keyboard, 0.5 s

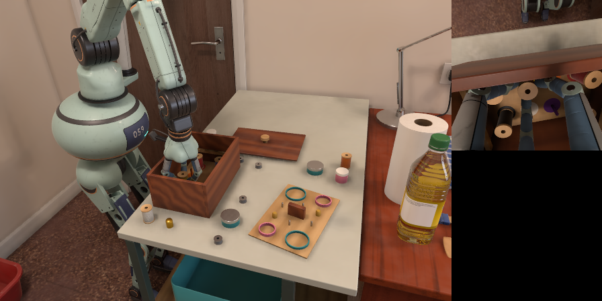R -160 582 828, -9 98 15, 84 -1 54, 27, tips 0 -22 146, 20 12 146, -18 9 146. Base. Camera 1426, -3 52 85, 100 7 0

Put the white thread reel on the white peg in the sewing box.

> a4 r60 s5 l1 z17 thumb 0 -8 0 index 6 4 0 middle -9 6 0
